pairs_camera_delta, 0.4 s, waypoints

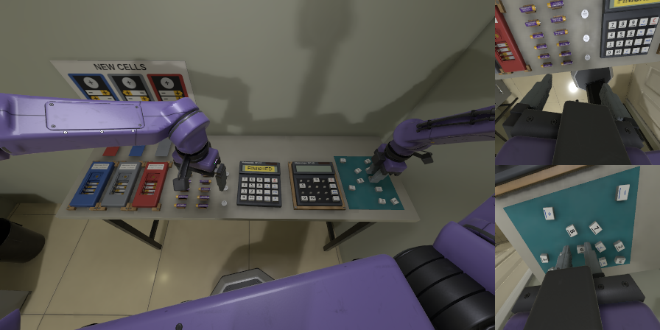R 455 38 711, -1 57 82, 6 -82 57, 27. L -117 40 538, 0 56 83, 95 26 -18, 94. Base. Camera 649, 0 -56 -83

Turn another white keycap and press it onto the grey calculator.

R: position x=+14 y=+7 z=+19 rotation rx=+0.6 ry=+0.7 rz=+0.0 | L: position x=+0 y=+0 z=+0 rotation rx=-0.1 ry=+0.0 rz=+0.0 | base forward=+0 left=+0 turn_left=+0.0
